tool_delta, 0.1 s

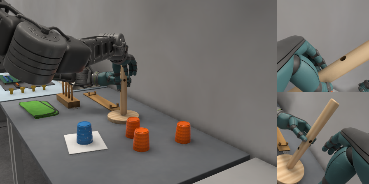R -50 252 1063, 9 94 32, 28 -33 90, 88, tips 15 -5 124, 21 98 126, 4 99 125, -12 99 122. L -56 285 1206, 55 -2 -83, -83 1 -55, 25, tips 15 -24 124, 21 -63 126, 4 -64 125, -13 -63 122. Base. Camera 1262, 1 27 96, 100 -2 0

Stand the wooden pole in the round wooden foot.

R504522460504495516480t500512500i500489500m500488500r500488500 L500500500500500500505t500503500i500496500m499496500r500496500 B500500500
